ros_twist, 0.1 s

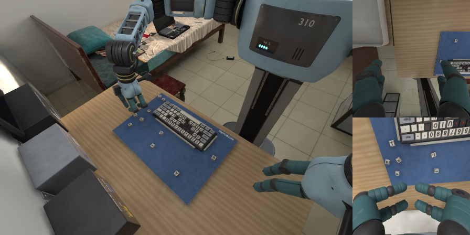R 525 -322 151, 16 -1 -99, 9 100 0, 12, tips 19 -14 109, 19 14 108, -19 14 108, -19 -14 108. L 525 210 295, 0 0 -100, 0 -100 0, 112, tips 19 66 131, 19 -66 131, -19 -66 131, -19 66 131. Base. Camera 682 110 606, -40 -47 -79, -68 73 -9

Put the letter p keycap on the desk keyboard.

right_twist: {linear: {x: 0.051, y: -0.068, z: -0.075}, angular: {x: -0.01, y: -0.07, z: -0.08}}
right_gripper: {position: 0.014}
right_thumb: {thumb_x: 0.000, thumb_y: 0.000, thumb_z: 0.000}
right_index: {index_x: 0.000, index_y: 0.000, index_z: 0.000}
right_middle: {middle_x: 0.000, middle_y: 0.000, middle_z: 0.000}
right_ring: {ring_x: 0.000, ring_y: 0.000, ring_z: 0.000}
left_twist: {linear: {x: 0.000, y: 0.000, z: 0.000}, angular: {x: 0.00, y: 0.00, z: 0.00}}
left_gripper: {position: 0.112}
left_thumb: {thumb_x: 0.000, thumb_y: 0.000, thumb_z: 0.000}
left_index: {index_x: 0.000, index_y: 0.000, index_z: 0.000}
left_middle: {middle_x: 0.000, middle_y: 0.000, middle_z: 0.000}
left_ring: {ring_x: 0.000, ring_y: 0.000, ring_z: 0.000}
cmd_vel: {linear: {x: 0.000, y: 0.000}, angular: {z: 0.00}}
